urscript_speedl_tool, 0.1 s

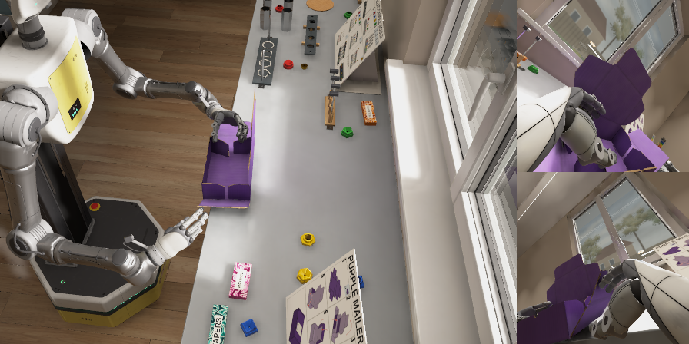R -174 1212 907, 47 15 87, 67 -70 -24, 63, tips 12 11 134, 26 91 135, 6 90 135, -11 43 71. L -86 1178 1225, -6 9 -99, -97 24 8, 70, tips 12 -9 135, 25 -95 135, 6 -96 135, -10 -97 131. Base. Camera 2056, 1 74 67, 100 -2 0

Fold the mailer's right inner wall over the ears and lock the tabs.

speedl(in_tool([0.018, 0.033, 0.021, 0.28, -0.11, -0.60]), a=5) # right
rq_move(99) # right
set_thumb([0.000, 0.000, 0.000]) # right
set_index([0.000, 0.000, 0.000]) # right
set_middle([0.000, 0.000, 0.000]) # right
set_ring([0.000, 0.000, 0.000]) # right
speedl(in_tool([0.000, 0.000, 0.000, 0.00, 0.00, 0.00]), a=5) # left
rq_move(72) # left
set_thumb([0.000, 0.000, 0.000]) # left
set_index([0.000, 0.000, 0.000]) # left
set_middle([0.000, 0.000, 0.000]) # left
set_ring([0.000, 0.000, 0.000]) # left
set_base([0.000, 0.000, 0.00])
